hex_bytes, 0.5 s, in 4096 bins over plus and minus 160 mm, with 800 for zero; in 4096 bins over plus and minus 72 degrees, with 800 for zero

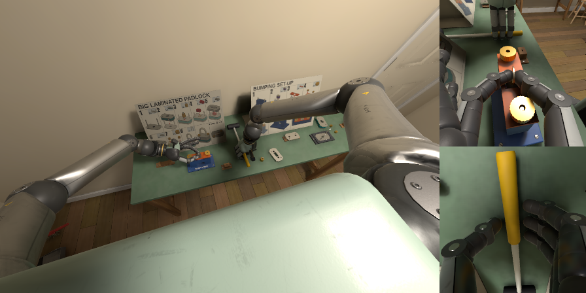R 140 732 398, -1 100 5, -97 0 -25, 27, tips 0 -23 145, 23 21 146, 0 21 146, -23 22 147. L -115 647 347, 94 34 4, 2 4 -100, 0, tips 0 9 145, 23 -82 143, 0 -6 147, -23 -82 143. Base. Head -16 58. Camera 1600, 0 85 52, 100 0 0

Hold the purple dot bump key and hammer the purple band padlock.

8047FF805800800800E528008648028007AF8038007A980180078F7FF800800800800800800FFF800800800800800800800800800800800800800800800800800
